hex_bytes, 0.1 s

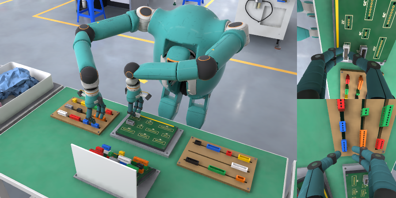R -226 817 980, 2 100 4, 45 -5 89, 26, tips 0 -22 145, 12 21 147, -12 21 147. L -50 816 1023, 3 100 6, -45 7 -89, 10, tips 0 12 145, 12 -15 146, -12 -15 146. Base. Camera 880, 1 58 81, 100 -2 0

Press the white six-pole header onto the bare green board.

800800800800800800CB38008008008008008008008008008027FE808800800800FFF800800800800800800800800800800800800
